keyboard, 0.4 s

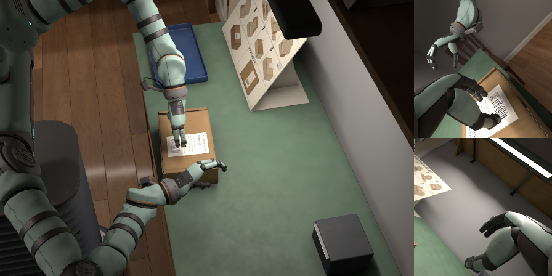R 5 1140 877, 69 62 37, 55 -79 29, 51, tips 12 8 104, 18 71 105, 3 72 105. L -94 1197 1056, 1 100 -3, -25 3 97, 38, tips 16 -14 105, 18 -65 105, 4 -65 105. Base. Camera 2095, -1 75 66, 100 1 0

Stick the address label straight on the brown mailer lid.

R> a1 L> a5 r24 w78 k1 q6 l1 z9 thumb -3 2 0 index 0 -3 0 middle 0 -2 1
